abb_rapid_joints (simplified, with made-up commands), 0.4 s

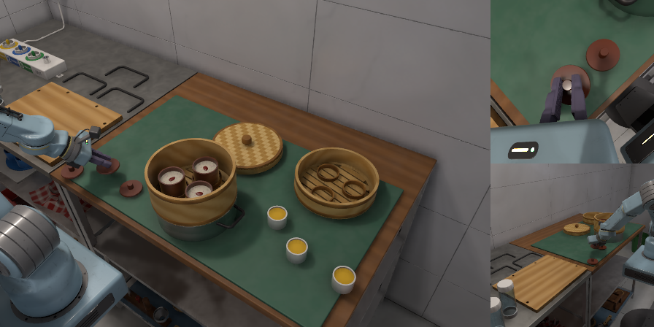R joints 81 -52 114 142 2 6 -100, 381 158 79, 57 -44 -70, -61 -79 0, 14. Torso joints 481. Camera -89 -676 865, 59 44 -68, 58 -81 -3
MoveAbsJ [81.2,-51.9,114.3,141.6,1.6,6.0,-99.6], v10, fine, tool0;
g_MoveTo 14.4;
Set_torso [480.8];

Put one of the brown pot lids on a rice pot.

MoveAbsJ [78.9,-43.7,98.2,140.1,-6.3,17.7,-109.6], v300, fine, tool0;
g_MoveTo 7.3;
